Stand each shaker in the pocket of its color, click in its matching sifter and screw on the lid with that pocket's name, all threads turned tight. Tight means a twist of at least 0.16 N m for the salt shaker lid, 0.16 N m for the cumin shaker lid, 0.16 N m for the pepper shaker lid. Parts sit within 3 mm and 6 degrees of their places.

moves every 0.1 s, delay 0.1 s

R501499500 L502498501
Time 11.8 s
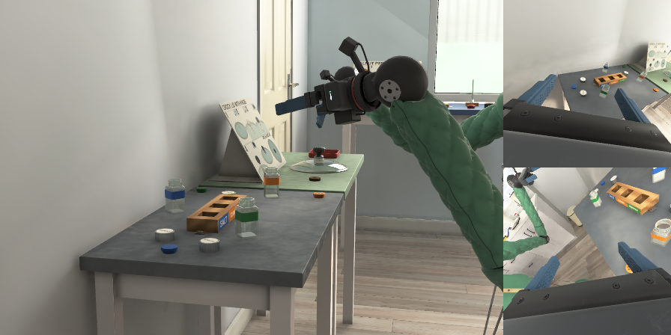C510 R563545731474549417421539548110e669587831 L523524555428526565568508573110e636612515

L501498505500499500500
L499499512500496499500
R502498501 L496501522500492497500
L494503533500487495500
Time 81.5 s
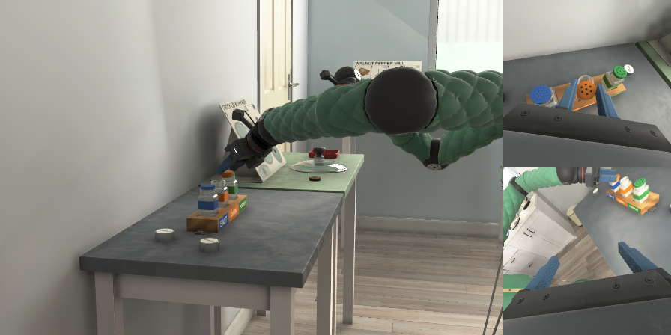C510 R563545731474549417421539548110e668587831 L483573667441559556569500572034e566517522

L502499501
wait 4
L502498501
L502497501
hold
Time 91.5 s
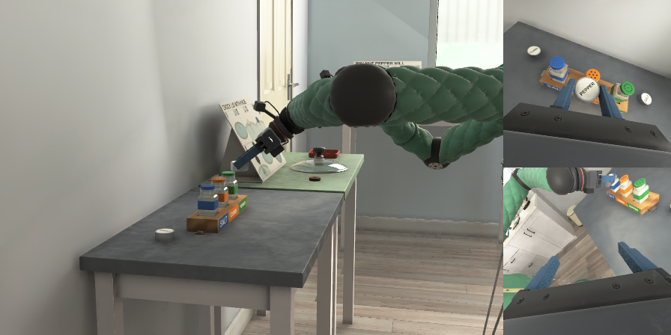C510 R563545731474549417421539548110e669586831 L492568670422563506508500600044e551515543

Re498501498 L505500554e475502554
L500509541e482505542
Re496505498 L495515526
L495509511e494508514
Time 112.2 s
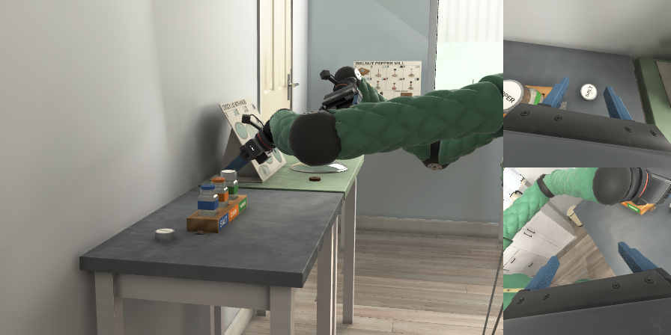C510 R563545732474549417421539547110e669586831 L485583724427563526534502594065e537541585

L500508504
L500504501501499501500
hold
hold
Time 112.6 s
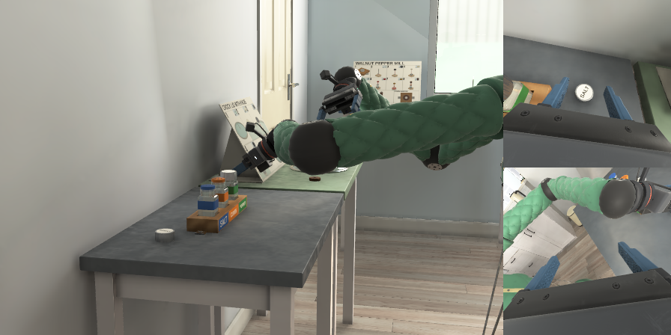C510 R563545732474549417421539547110e669586831 L485587727423559525531500595065e537545588

L500498499
hold
hold
hold
L499506500
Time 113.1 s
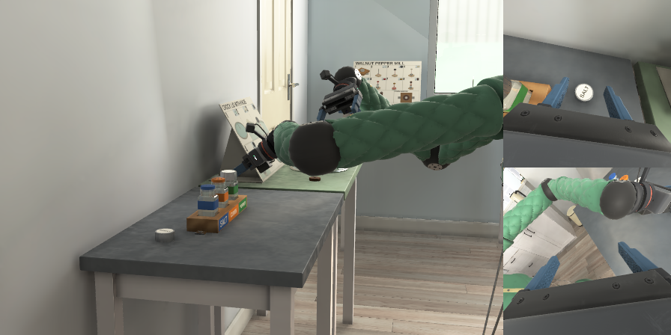C510 R563545732474549417421539547110e669586831 L485588727423559525531500595065e537546588

L497514502
L496523502e501512509
L495526502e501512509
L495524501
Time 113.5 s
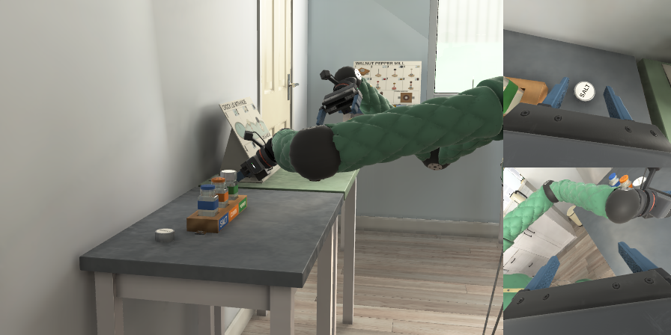C510 R563545732474549417421539547110e669586831 L483595728423559525530500595065e538548589

L496515501
L498507500
L500503499
L501500499
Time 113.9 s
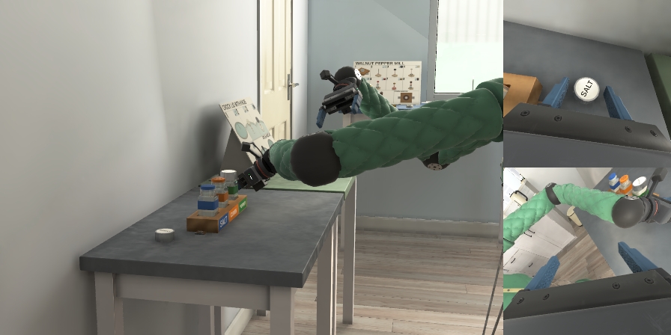C510 R563545732474549417421539547110e669586831 L481602729423559525530500595065e538552590

hold
L501498500500500500460
L500498499500500500460
L500498499500500500460
L501499499
hold
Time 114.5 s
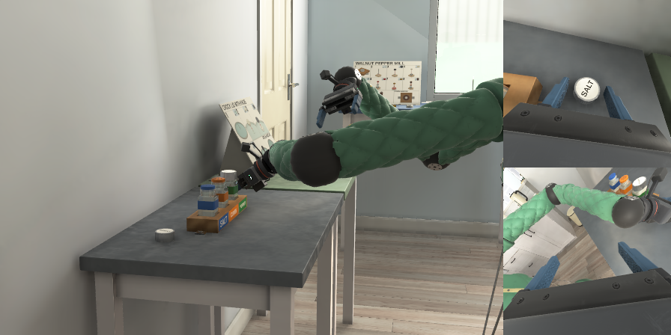C510 R563545732474549417421539547110e669586831 L481602729423559525531500595065e538552590

hold
hold
L501498499500500500460
L501498499500500500490
L500498500500500500490
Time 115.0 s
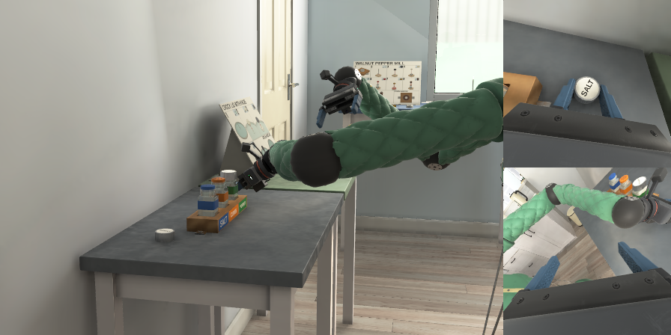C510 R563545732474549417421539547110e669586831 L482602729423559525530500595043e538552590

L500498500500500500490
hold
hold
L501499499
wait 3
L501489499
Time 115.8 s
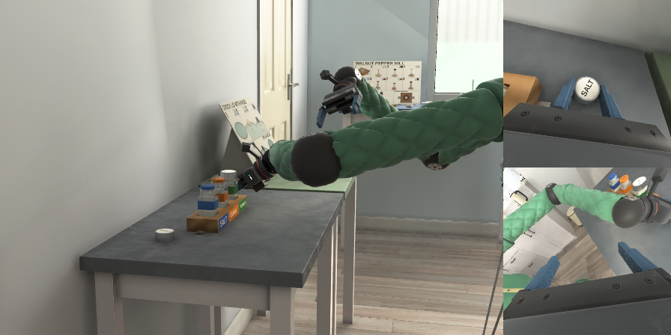C510 R563545732474549417421539547110e669586831 L481602729423559525530500595043e538552591

L501477498
L501462494e497483497
L501451488e497477491
L503449478e499476482
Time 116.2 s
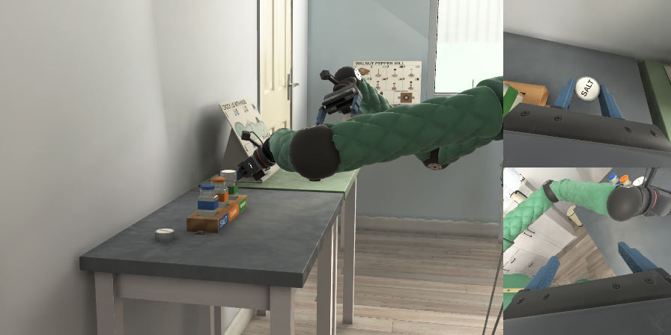C510 R563545732474549417421539547110e669586831 L481591727423559525530500595043e537548589

L504452468e502478473
L504459459
L504465454
L504471449
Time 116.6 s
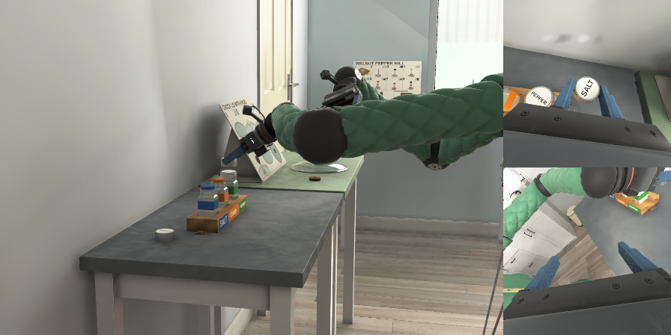C510 R563545732474549417421539547110e669586831 L483572713423559525531500595043e538538576

L504477447e516488452
L504482445e519490452
L503485443e522491451
L503490443e525495451
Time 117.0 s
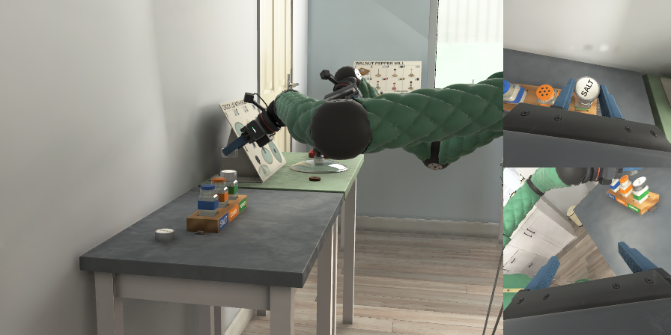C510 R563545732474549417421539548110e669586831 L484563690423559525531500595043e546532555

L502493445e526496455
L502498443e529496455
L500503445e530498458
L498509446e531502461
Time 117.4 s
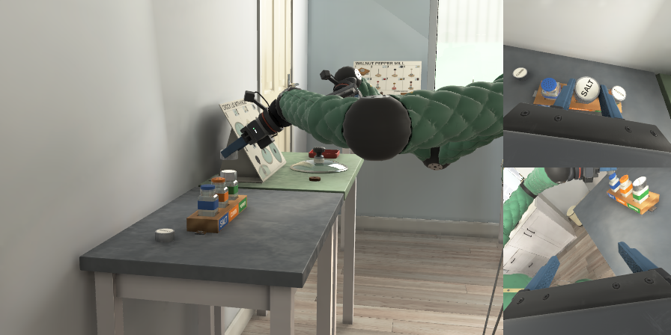C510 R563545731474549417421539548110e669586831 L485562666423559525531500595043e558529532

L495516451e528501467
L493521466e518504480
L491522481
L494515493
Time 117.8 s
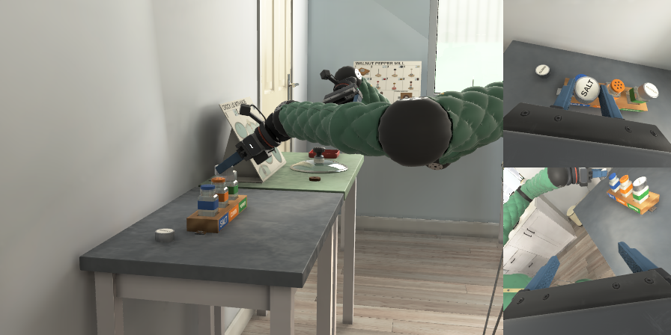C510 R563545731474549417421539548110e669586831 L482570648423559525531500595043e571529517

L497507498
hold
hold
hold
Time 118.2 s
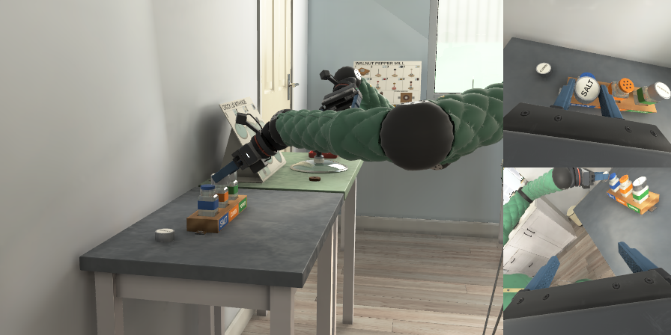C510 R563545731474549417421539548110e669586831 L480573646423559525531500595043e571530516

hold
L501498501
hold
L501498502
L501497502
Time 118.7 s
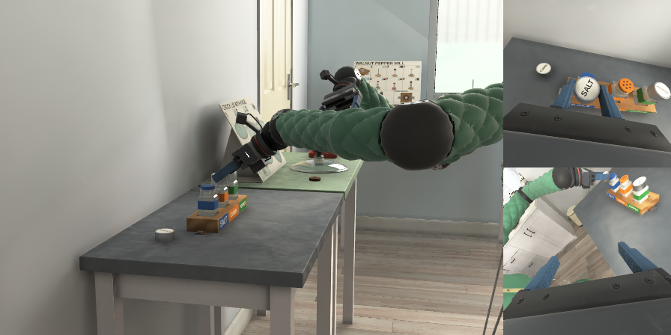C510 R563545731474549417421539548110e669586831 L480573646423559525530500595043e571530517

hold
hold
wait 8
L495499502
L489499504
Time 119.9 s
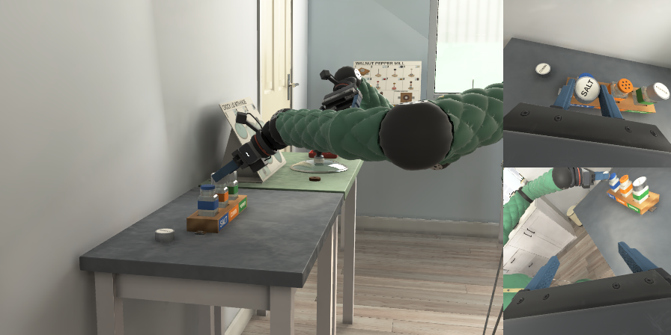C510 R563545731474549417421539548110e669586831 L480573647423559525531500595043e571530517

L486499505
L486499505
L490500504
L494501503
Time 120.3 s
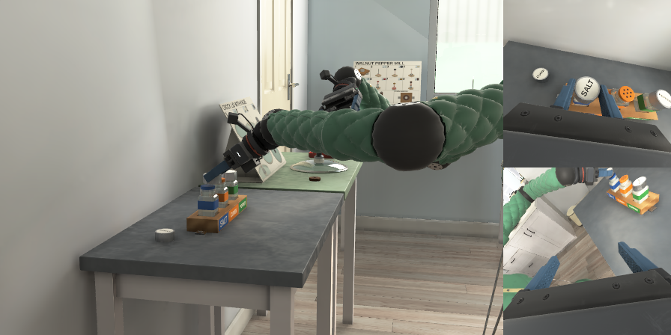C510 R563546731474549417421539548110e669586831 L474573649423559525531500595043e568531520

L499502501
L501504501
L501505500
L501505501
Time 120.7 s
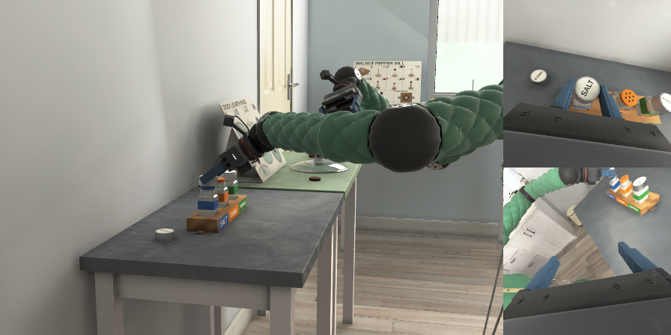C510 R563545731474549417421539548110e669586831 L472575649423559525531500595043e568532521

L501505500e496502505
L501505500e496502505
L502505500e496502505
L501507500
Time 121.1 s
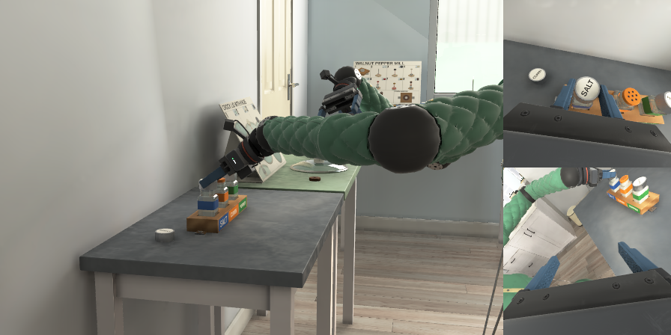C510 R563545731474549417421539548110e669586831 L472577649423558525531500595043e567533521

L500504500
hold
hold
L501498500500500500500
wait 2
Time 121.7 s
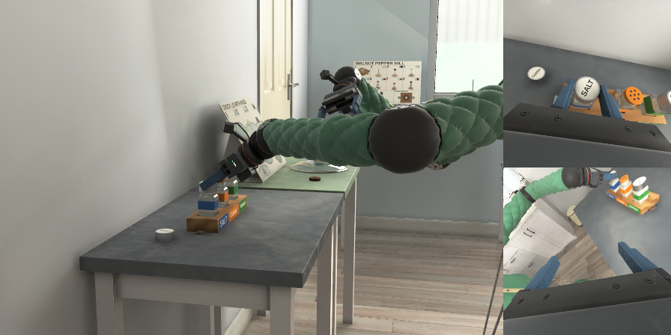C510 R563545731474549417421539548110e669586831 L472579649423559525531500595043e567533521

hold
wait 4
L501498501500500500512
hold
hold
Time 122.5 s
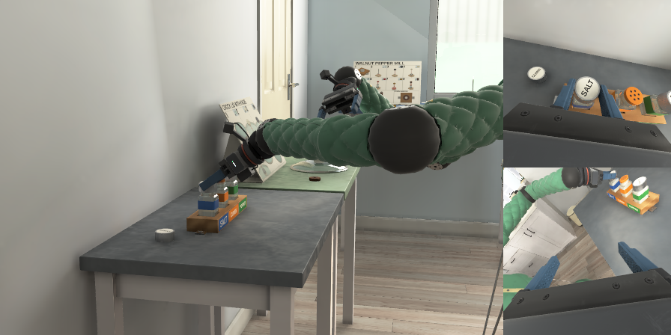C510 R563545731474549417421539548110e669586831 L472579649423559525530499595043e567533521

hold
L502498500499499499500
L502500500498497495500
L502501500497494491500
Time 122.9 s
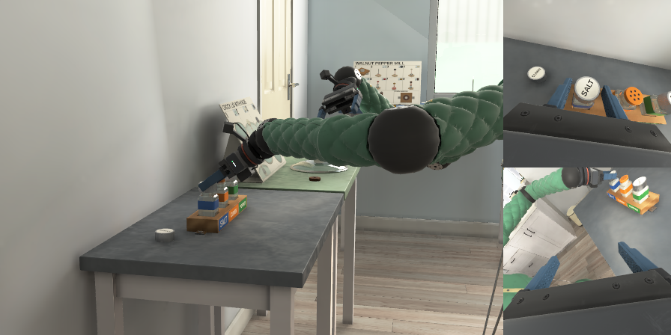C510 R563545731474549417421539548110e669586831 L472579649423559524530500595055e567533521

L502500500497491488500
L502498500497489485500
L501498500497489484500
L502498500497489483500
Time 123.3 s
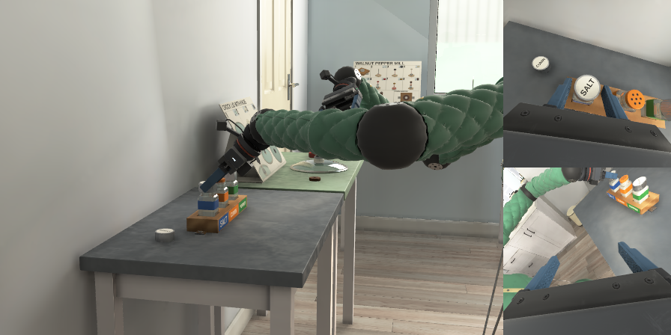C510 R563545731474549417421539548110e669586831 L472580649432572513519499598055e562531527

L502498500498489483500
L502499500499489484500e483496524
L502499500500489484500
L503498500500489484500
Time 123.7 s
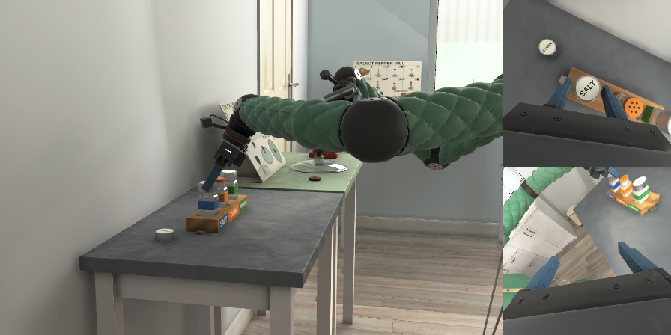C510 R563545731474549417421539548110e669586831 L473580649451587501502500600055e557530535

L503499500501489483500
L502499501502489484500
L502498500502488484500
L503499500503489484500
